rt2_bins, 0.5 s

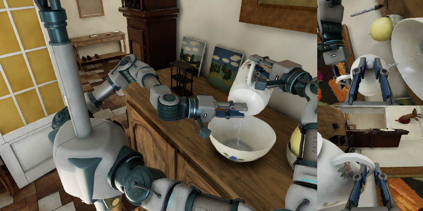R 429 -327 1663, 41 91 4, -5 -2 100, 17. L 329 -347 1544, 68 -73 -8, 17 26 -95, 20. Base. Camera -233 -557 1899, 61 61 -51, 69 -73 -4

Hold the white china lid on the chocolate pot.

0 115 125 135 132 107 127 255 125 128 127 132 107 128 255 128 128 128
